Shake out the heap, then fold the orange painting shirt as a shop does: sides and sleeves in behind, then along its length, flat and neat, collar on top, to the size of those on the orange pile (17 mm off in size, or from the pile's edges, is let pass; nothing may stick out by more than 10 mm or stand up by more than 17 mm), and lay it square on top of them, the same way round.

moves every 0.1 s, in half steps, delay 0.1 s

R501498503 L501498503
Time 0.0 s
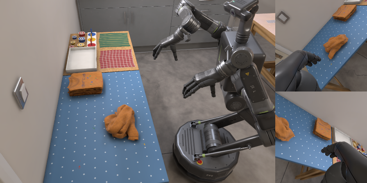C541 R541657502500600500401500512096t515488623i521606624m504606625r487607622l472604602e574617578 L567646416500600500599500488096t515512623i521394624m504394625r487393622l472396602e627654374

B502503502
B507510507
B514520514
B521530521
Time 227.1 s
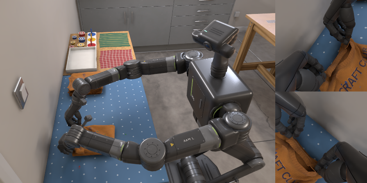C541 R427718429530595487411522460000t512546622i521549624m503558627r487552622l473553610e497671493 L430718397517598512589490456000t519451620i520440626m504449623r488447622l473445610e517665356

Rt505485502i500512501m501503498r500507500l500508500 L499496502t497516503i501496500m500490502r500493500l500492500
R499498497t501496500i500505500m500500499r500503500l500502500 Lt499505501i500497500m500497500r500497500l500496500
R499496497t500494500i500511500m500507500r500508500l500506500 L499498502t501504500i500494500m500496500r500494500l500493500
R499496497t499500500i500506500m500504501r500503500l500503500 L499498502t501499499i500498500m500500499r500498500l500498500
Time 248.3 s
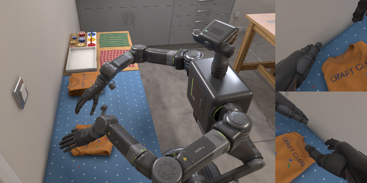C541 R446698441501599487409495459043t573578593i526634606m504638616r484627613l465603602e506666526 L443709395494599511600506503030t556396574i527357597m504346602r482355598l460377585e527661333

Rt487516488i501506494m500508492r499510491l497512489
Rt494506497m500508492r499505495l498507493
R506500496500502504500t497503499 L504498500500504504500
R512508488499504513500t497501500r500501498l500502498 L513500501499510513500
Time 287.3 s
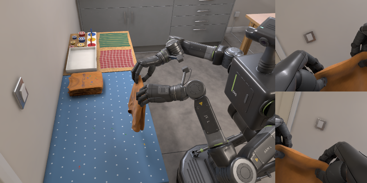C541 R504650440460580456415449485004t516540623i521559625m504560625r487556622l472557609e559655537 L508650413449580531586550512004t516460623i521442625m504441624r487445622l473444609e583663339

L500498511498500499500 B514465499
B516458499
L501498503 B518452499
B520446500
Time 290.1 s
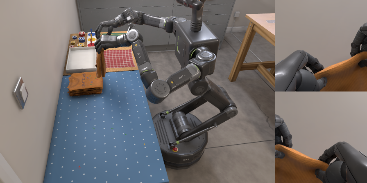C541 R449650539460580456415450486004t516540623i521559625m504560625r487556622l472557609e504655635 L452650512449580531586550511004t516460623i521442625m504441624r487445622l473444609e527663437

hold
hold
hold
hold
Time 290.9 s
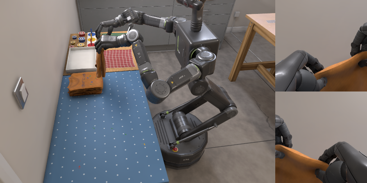C541 R449650539460580456415450486004t516540623i521559625m504560625r487556622l472557609e504655635 L452650512449580531586550511004t516460623i521442625m504441624r487445622l473444609e527663437

hold
hold
R498498499 L498498499
R494498499 L494498499
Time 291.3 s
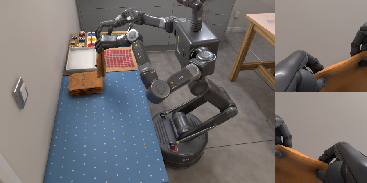C541 R449650539460580456415450486004t516540623i521559625m504560625r487556622l472557609e504655635 L452650512449580531586550511004t516460623i521442625m504441624r487445622l473444609e527663437

R492498499 L492498499
R490498498 L490498498
R486498496 L488498497
R485498495 L486498496
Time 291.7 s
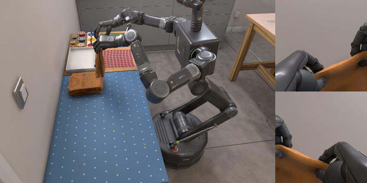C541 R446650538460580456415450486004t516540623i521559625m504560625r487556622l472557609e504655634 L450650511449581531586550511004t516460623i521442625m504441624r487445622l473444609e527663437

R482500496 L484498497
R480500495 L480498495500498500500
R477500496 L478500495
R476500496 L478500495
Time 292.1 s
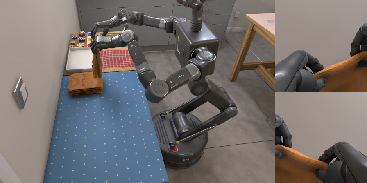C541 R442651537460580456415450486004t516540623i521559625m504560625r487556622l472557609e503656632 L445651511449581530586550512004t516460623i521442625m504441624r487445622l473444609e526663438

R476500494 L476500496
R474500495 L474500495
R472500494 L474500495
R472500494 L472500494
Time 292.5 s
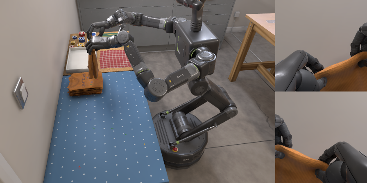C541 R436651536460580456415450486004t516540623i521559625m504560625r487556622l472557609e502656630 L439651509449581530586550512004t516460623i521442625m504441624r487445622l473444609e525663440

R470502493500498500500 L472500494
R469502495e495496487 L470502493
R469502497e493494486 L469502495
R469500495 L469502495499498502500e492494512
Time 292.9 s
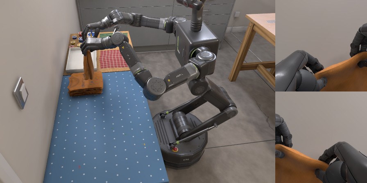C541 R429652535461581456415450485004t516540623i521559625m504560625r487556622l472557609e500656627 L433652508449581530586550512004t516460623i521442625m504441624r487445622l473444609e524663442

R468504494 L468502494
R466500493 L468500494
R466504493 L468506494
R465504495 L466504493
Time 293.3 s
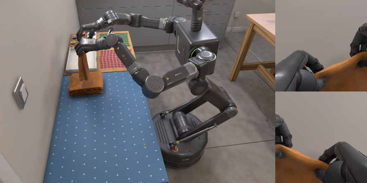C541 R421653533461581456415450485004t516540623i521559625m504560625r487556622l472557609e499655623 L425653507449581530586550512004t516460623i521442625m504441624r487445622l473444609e522662445

R467504496 L468502494
R467504496499500502500 L468504494
R469504495 L468504494
R469506495499502502500 L469506495499500502500
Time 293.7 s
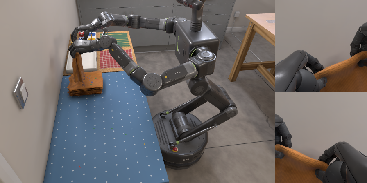C541 R413655532460580456415450485004t516540623i521559625m504560625r487556622l472557609e497656618 L417655506449581530586550512004t516460623i521442625m504441624r487445622l473444609e520662448

R469506495 L469506495
R471508496499500502500 L471508496501500503500
R476506496 L476508496
R477508496501500503500 L477510496
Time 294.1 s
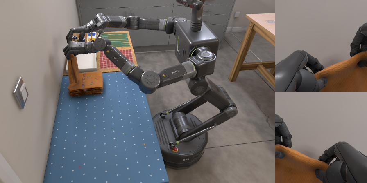C541 R406657531460580455415449485004t516540623i521559625m504560625r487556622l472557609e496656614 L410657505448580530585551512004t516460623i521442625m504441624r487445622l473444609e518661452

R479508497 L479508497499500502500
R482512496 L482510496
R486514498499500502500 L486512498
R487514499 L487514499
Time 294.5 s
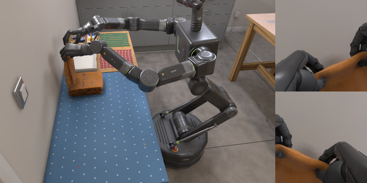C541 R401660531459580456416448485004t516540623i521559625m504560625r487556622l472557609e495657610 L406659504447580530585552512004t516460623i521442625m504441624r487445622l473444609e517661455

R487512499 L488514497499500502500
R490512498499502502500 L490512498
R493512497 L493512497501498503500
R494510499 L494508499
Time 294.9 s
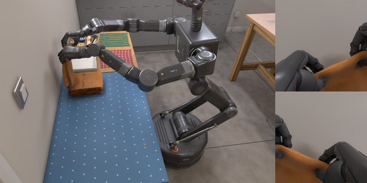C541 R398663530458579456416447486004t516540623i521559625m504560625r487556622l472557609e495658608 L403663503447579529584552511004t516460623i521442625m504441624r487445622l473444609e516662457

R496506500 L495506498
R498504499 L498504499
L500502500
hold
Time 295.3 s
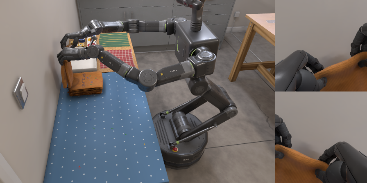C541 R397665530458579456416447486004t516540623i521559625m504560625r487556622l472557609e495659606 L401665503446579529584553512004t516460623i521442625m504441624r487445622l473444609e516663458

hold
hold
hold
hold
L505496498
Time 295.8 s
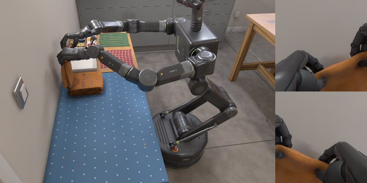C541 R397665530458579456416447486004t516540623i521559625m504560625r487556622l472557609e495659606 L401665503446579529584553512004t516460623i521442625m504441624r487445622l473444609e516663459

hold
R504496500
hold
hold
hold
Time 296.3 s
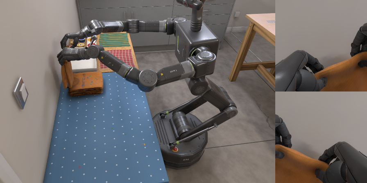C541 R397665530458579456416447486004t516540623i521559625m504560625r487556622l472557609e495659606 L401665503446579529584553512004t516460623i521442625m504441624r487445622l473444609e516663458

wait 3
R505500498499498502500 L506500501
R509504500 L509504500499502502500e501500492
R511506500e501502507 L512506499
R512506499 L513506499
R514504498 L513506499
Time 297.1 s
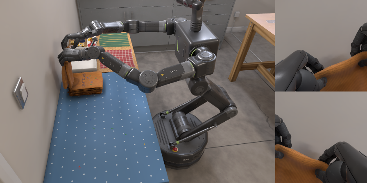C541 R398666530458579455417447485004t516540623i521559625m504560625r487556622l472557609e495660608 L402666503446579529584554511004t516460623i521442625m504441624r487445622l473444609e517664456

R515508500 L513506499
R514504502 L514504502
R516504503 L516506503
R519504502 L519506502
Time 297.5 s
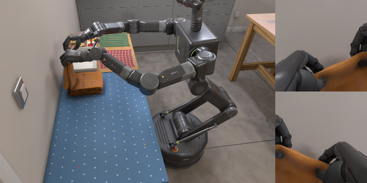C541 R400668530457578455417446485004t516540623i521559625m504560625r487556622l472557609e496661610 L405667503446579529584554512004t516460623i521442625m504441624r487445622l473444609e518666454

R519506502501500498500 L520506500499500497500
R521504503 L521504503
R521504503 L520502505501500498500
R521504503501498498500 L521504503
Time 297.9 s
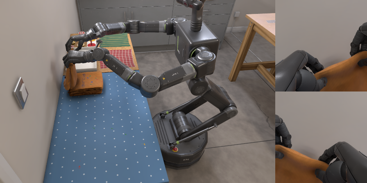C541 R404669530458579455416447486004t516540623i521559625m504560625r487556622l472557609e496663613 L408669504446579529584553511004t516460623i521442625m504441624r487445622l473444609e519668452

R521506503 L521506503
R523506504 L523506504
R523508502 L523506504
R523506504499500502500 L523506502
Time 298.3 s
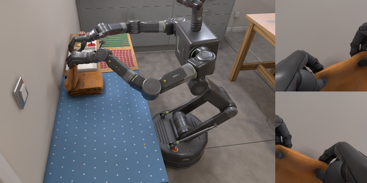C541 R408671531459579455416448485004t516540623i521559625m504560625r487556622l472557609e497665616 L412671504447579529584552512004t516460623i521442625m504441624r487445622l473444609e521670450

R523508504 L522508501
R521508503 L521508503499500502500
R521508503501500503500 L523510504
R521510503e505508513 L521510503
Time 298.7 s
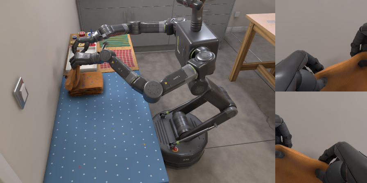C541 R412673532458579455416447485004t516540623i521559625m504560625r487556622l472557609e499668619 L416673505446579529584553512004t516460623i521442625m504441624r487445622l473444609e523673447

R521512503499500502500e505508513 L519508502501500503500
R521510503499500502500 L521512503500502504500
R521512503500500504500 L521512503
R519512502499500506500 L519512502498500504500e511512490
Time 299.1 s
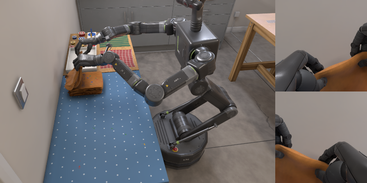C541 R416676532457578455417446485004t516540623i521559625m504560625r487556622l472557609e500670622 L420676505445578529583555511004t516460623i521442625m504441624r487445622l473444609e525677445

R519514502 L519514502499500506500e510514491
R518514504498500504500 L518514504499500506500
R516514503499500506500 L518514504499500506500
R516514503499500506500 L516512503
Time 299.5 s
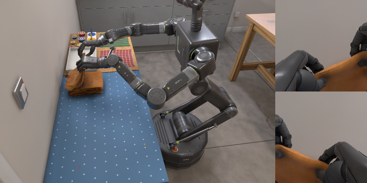C541 R419678533454577455419443485004t516540623i521559625m504560625r487556622l472557609e502674624 L423678506442576529581557511004t516460623i521442625m504441624r487445622l473444609e527680443

R517512501499500506500 L515514500500500504500
R514512502499500506500 L515512500499500506500
R514512502499500506500 L516512503499500506500
R514512502498500505500 L514510502499500506500
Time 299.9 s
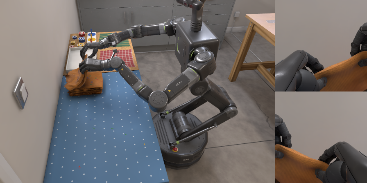C541 R422682533450574454422439486004t516540623i521559625m504560625r487556622l472557609e504679626 L427682506439574528579561511004t516460623i521441625m504441624r487445622l473444609e530685442

R514510502498500505500 L514512502499500506500
R513510501500500504500 L513510501
R513510501500500504500 L511510500498500504500
R510510502500500504500 L510508502498500505500
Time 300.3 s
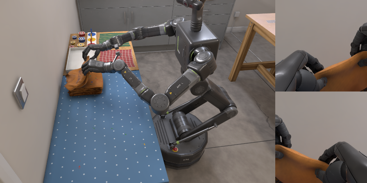C541 R425685534448571454424436486004t516540623i521559625m504560625r487556622l472557609e506683627 L429685507436572528576564510004t516460622i521441625m504441624r487445622l473444609e533689442

R510508502499500506500 L512510503499500506500
R509506500 L510508502
R509506500498500504500 L509506500500500504500
hold
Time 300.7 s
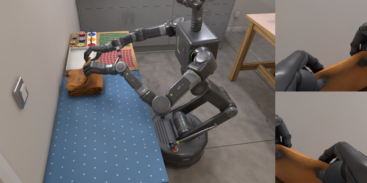C541 R426687534445569453427433487004t516540623i521559625m504560625r487556622l472557609e508686628 L431687507434570527574567510004t516460622i521441625m504441624r487445622l473444609e535692442

hold
hold
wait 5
R504500500 L504500500
R508504501501500503500 L506504501499500502500
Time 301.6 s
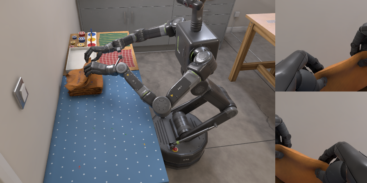C541 R427687534445569453427433487004t516540623i521559625m504560625r487556622l472557609e509687628 L431687507433569527573568510004t516460622i521441625m504441624r487445622l473444609e535693442

R510506502 L508506501
R510506502498500504500 L510506502498500504500
R510506502498500504500 L510506502500500504500
R511508500500500504500 L510508502500500504500
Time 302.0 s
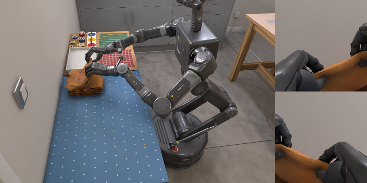C541 R428689534444568453428432487004t516540623i521559625m504560625r487556622l472557609e510689629 L432689507432568527572568510004t516460622i521441625m504441624r487445622l473444609e536694442

R511508500499500506500 L510510502500500504500
R513510501 L512510503499500506500e510510498
R514512502499500506500 L514512504499500506500e510512498
R514512502499500506500 L514512502498500505500e513516501
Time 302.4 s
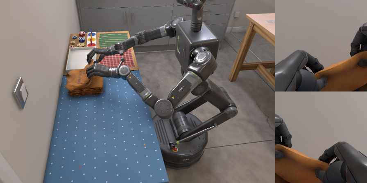C541 R430691535441566453431429487004t516540623i521559625m504560625r487556622l472557609e512692629 L434691508429565527570571510004t516460622i521441625m504441624r487445622l473444609e539697442

R513514501499500506500 L513514501499500506500e515522505
R512512503499500508500 L513512501499500508500
R514516502499500508500e516520503 L514514502499500508500
R514514502499500508500 L514514502499500508500
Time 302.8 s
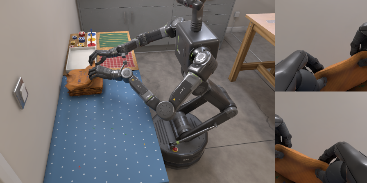C541 R432694535438562452435425488004t516540623i521559625m504560625r487556622l472557609e515697630 L437694508426562526566574509004t516460622i521441625m504441624r487445622l473444609e542701442

R514514502499500508500 L514516502499500508500
R515516500499498508500 L513516501499500508500
R513514501498500510500 L513514501500500509500
R513514501498500510500 L513514501500500509500
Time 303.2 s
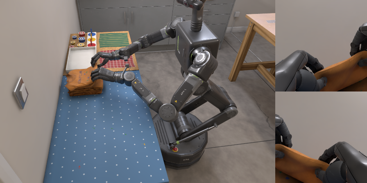C541 R435698535435558451439422488004t516541623i521560625m504560625r487556622l472557609e519702630 L439698509423558526562578508004t516459622i521441625m504441624r487445622l473444609e546706443

R513516501498500510500 L513516501498500510500
R512516503498500510500 L513516501498500510500
R513514501498500510500 L512514503500500511500
R513514501498500510500 L512514503500500511500t501486495
